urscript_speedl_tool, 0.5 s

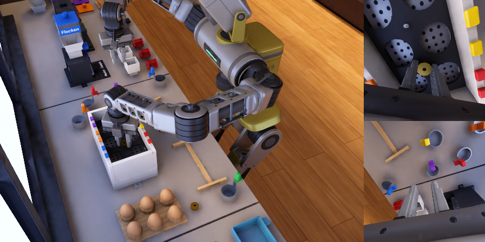R -243 848 1164, -2 100 6, -94 0 -33, 26. L -199 960 840, 0 100 1, 98 0 -19, 24. Base. Camera 1070, 0 71 70, 100 0 0

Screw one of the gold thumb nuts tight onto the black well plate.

speedl(in_tool([0.000, 0.000, 0.000, 0.00, 0.00, 0.00]), a=5) # right
rq_move(196) # right
speedl(in_tool([0.000, 0.000, 0.000, -0.02, 0.00, -0.04]), a=5) # left
rq_move(255) # left
set_base([0.000, 0.000, 0.000])
